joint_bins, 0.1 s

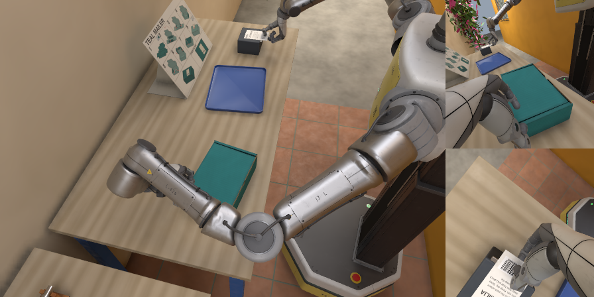R joints 50 83 -72 96 83 -50 -162, 650 -551 72, 78 13 -61, -61 -10 -79, 0, tips 18 38 122, 19 58 124, 7 47 75, -11 44 67. L joints 42 58 -24 77 108 -106 -59, 567 415 130, -34 0 -94, 0 100 0, 17, tips 16 -27 122, 18 -74 123, 7 -47 80, -11 -43 71. Torso joints 712. Base. Camera 250 805 957, 27 -56 -78, -91 -41 -3

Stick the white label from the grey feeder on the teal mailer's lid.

128 128 128 128 128 128 128 0 128 128 128 128 128 128 128 128 127 128 129 127 128 128 128 128 128 128 128 41 128 128 128 128 128 128 128 128 128 128 128 128 128 128 128 128
